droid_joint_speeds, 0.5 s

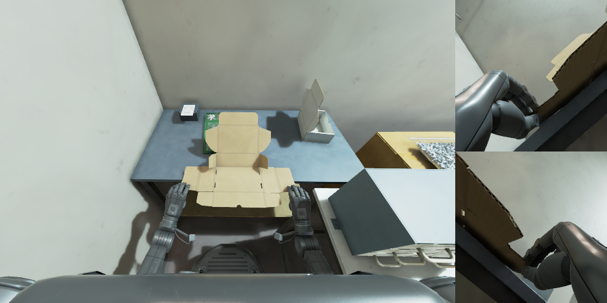R joints -23 12 0 84 9 45 -7, 380 -286 22, 94 -8 -33, 34 16 93, 0, tips 15 38 124, 21 53 126, 5 52 125, -12 49 122, -28 49 109. L joints -21 6 -3 86 -11 41 5, 389 187 22, 92 -11 -36, -33 23 -92, 0, tips 15 -39 124, 21 -53 125, 4 -52 124, -12 -50 122, -28 -51 109. Torso joints 396. Base. Head 0 50. Camera 65 0 664, 64 0 -76, 0 -100 0

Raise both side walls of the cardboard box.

[-0.11, 0.01, 0.04, 0.38, -0.30, -0.34, -0.44, 1.00, 0.000, 0.000, 0.000, 0.000, 0.000, 0.000, 0.000, 0.000, 0.000, 0.000, 0.000, 0.000, 0.000, 0.000, 0.000, -0.10, 0.07, -0.07, 0.46, -0.34, -0.50, -0.32, 1.00, 0.000, 0.000, 0.000, 0.000, 0.000, 0.000, 0.000, 0.000, 0.000, 0.000, 0.000, 0.000, 0.000, 0.000, 0.000, 0.000, 0.000, 0.000, 0.000, 0.00, 0.00]
